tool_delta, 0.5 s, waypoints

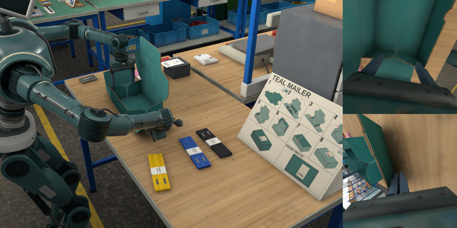R -101 814 1163, -32 72 62, 31 70 -64, 3. L -246 759 1509, 0 100 -4, -90 -2 -43, 87. Base. Camera 849, -1 53 85, 100 1 0

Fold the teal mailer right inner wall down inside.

R502455505500500500504 L497499515500498500501 B500500500
